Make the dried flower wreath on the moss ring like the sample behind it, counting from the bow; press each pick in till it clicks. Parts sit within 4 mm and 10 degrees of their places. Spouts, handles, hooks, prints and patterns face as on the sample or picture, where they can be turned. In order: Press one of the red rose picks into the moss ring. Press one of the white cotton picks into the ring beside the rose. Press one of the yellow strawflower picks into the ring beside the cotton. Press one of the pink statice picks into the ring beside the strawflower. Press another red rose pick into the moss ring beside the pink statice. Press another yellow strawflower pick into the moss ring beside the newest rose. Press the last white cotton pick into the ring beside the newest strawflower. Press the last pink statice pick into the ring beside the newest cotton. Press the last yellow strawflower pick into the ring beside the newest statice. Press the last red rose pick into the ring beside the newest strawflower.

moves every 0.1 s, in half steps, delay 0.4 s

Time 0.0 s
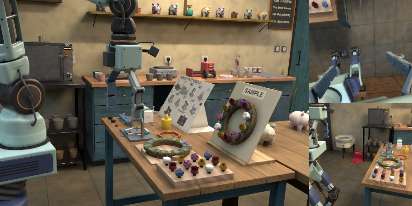C512 R481548454499600500552500415138e397453461

hold
B505503497
B516509489
B529517480
B539523474
B541524473
B535521476
B522513485
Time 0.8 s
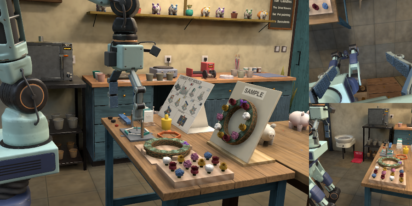C512 R482548455500600500551501414138e398453463

hold
hold
hold
hold
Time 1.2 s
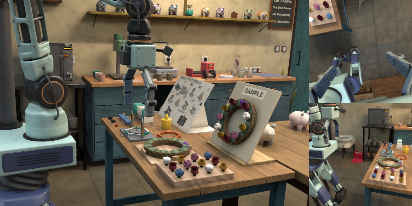C512 R491548467499600500543500410138e407453480

hold
hold
R514508517500496500460
R530520538500490500460
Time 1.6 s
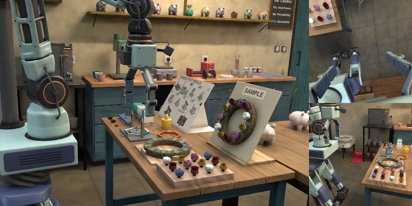C512 R491548467499600500543500410138e408453482

R549530559500484500460
R559536571500482500460
R562540576500482500460
R565542579499480498460
